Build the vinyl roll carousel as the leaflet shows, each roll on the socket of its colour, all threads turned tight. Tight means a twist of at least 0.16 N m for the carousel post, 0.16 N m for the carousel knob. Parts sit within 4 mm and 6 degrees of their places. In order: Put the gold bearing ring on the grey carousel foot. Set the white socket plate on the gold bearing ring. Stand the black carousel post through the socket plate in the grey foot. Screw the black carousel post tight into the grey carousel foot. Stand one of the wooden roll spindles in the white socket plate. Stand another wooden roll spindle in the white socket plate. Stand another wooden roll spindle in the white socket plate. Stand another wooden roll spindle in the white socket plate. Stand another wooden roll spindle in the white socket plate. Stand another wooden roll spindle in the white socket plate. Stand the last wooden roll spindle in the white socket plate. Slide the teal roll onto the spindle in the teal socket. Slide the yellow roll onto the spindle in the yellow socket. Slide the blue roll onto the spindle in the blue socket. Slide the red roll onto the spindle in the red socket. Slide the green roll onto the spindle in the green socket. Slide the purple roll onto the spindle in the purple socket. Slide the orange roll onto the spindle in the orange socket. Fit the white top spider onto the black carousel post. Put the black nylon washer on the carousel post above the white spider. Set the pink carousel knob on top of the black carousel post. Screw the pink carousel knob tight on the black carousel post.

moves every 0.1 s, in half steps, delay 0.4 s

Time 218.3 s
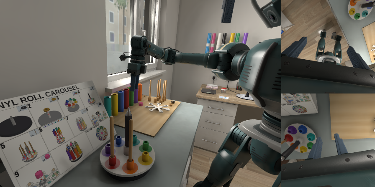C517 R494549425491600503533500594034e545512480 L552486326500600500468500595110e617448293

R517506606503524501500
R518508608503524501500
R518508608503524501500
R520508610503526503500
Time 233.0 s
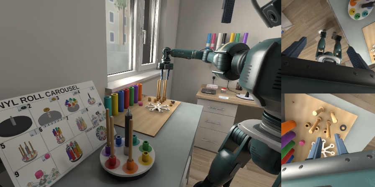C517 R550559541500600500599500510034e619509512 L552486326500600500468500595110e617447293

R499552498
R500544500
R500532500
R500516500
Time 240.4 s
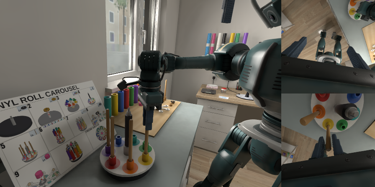C517 R507564360499600501475499597025e531517431 L552486326500600500468500595110e617448293

hold
R500498500
R500486500
R499470503
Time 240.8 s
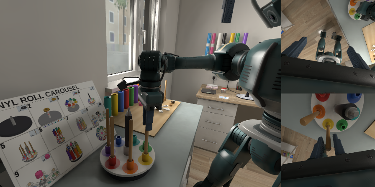C517 R507564360499600501475499597026e531517431 L552486326500600500468500595110e617448293

R498446505500502500500
R495426515500504500500
R487420534500508500500
R480426556500514500500e502446540
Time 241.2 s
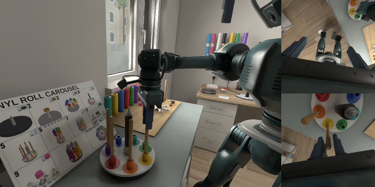C517 R507561360499600501475499597026e531516431 L552486326500600500468500595110e617448293

R475446579500520500500e504452564
R475468594500524500500e510472579
R478490604500526500500e512496585
R482504609502526499500
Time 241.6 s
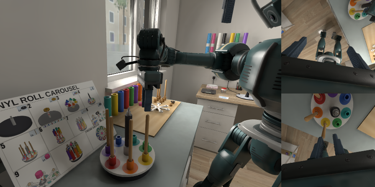C517 R505547366499600501480499598026e531510434 L552486326500600500468500595110e617448293

R488508607500526500500
R492512607500526500508
R495510608500526500500
R496510608502526499500
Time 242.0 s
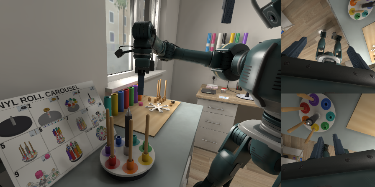C517 R500541389499600501500499600026e533504454 L552486326500600500468500595110e617448293

R500510606502526499500
R503512607500526500500
R505512609500526500500
R507510608500526500500
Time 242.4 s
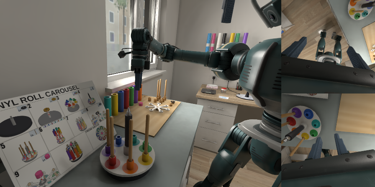C517 R499543409499600501517499599034e538506468 L552486326500600500468500595110e617448293

R511510607502526499500
R513510606502526499500
R515510605500526500500
R517510606500526500500
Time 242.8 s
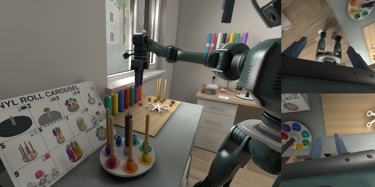C517 R499546433499600501536499593034e548509484 L552486326500600500468500595110e617448293

R519510606500526500500
R521510605500526500500
R524512606502526499500
R525512606502526499500
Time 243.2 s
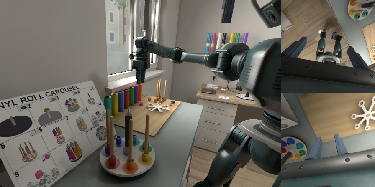C517 R502548455499600501553500585034e561510497 L552486326500600500468500595110e617448293

R527510603500526500500
R530510602500526500500
R533510603500526500500
R534510600500526500500e548504516
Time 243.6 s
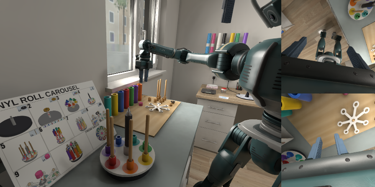C517 R507551478500600501569499573034e574511505 L552486326500600500468500595110e617448293

R539510601500526500500e545506513
R542510600502526499500e545504512
R544510599502526499500e542502510
R548512597500526500500e538502505
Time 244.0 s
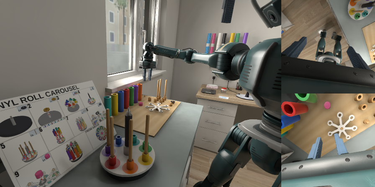C517 R513553500500600501582500558034e586511510 L552486326500600500468500595110e617448293

R551512594500526500500e538502505
R554510591502526499500e534502505
R555508580502524499500
R550508569500522500500
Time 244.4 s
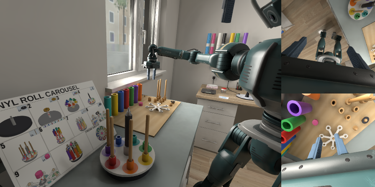C517 R524556524500600500592500539034e597512512 L552486326500600500468500595110e617448293

R540506551500516500500
R529504532502510499500
R514502514
hold
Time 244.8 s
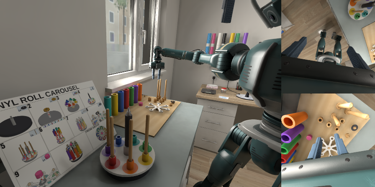C517 R535558542500600500598500521034e604512513 L552486326500600500468500595110e617448293

R500500500500500500500
hold
R500504500
R500516500
